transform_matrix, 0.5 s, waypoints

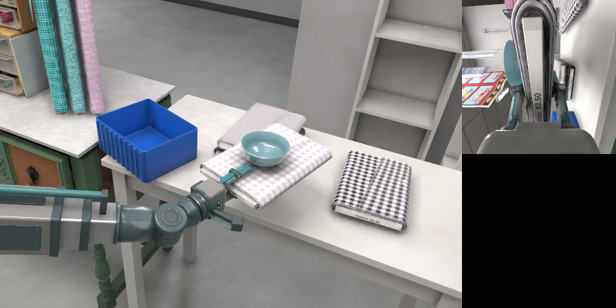R 578 -477 164, 95 -32 2, 3 0 -100, 34. Base. Camera -166 -758 776, 76 32 -57, 43 -90 6
matrix: -0.317 0.026 0.948 0.578 -0.948 0.001 -0.317 -0.477 -0.009 -1.000 0.024 0.164; gripper: 0.034
base: 0.000 0.000 0.000

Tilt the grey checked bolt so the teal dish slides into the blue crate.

matrix: -0.328 0.041 0.944 0.572 -0.945 -0.009 -0.328 -0.479 -0.005 -0.999 0.042 0.166; gripper: 0.000
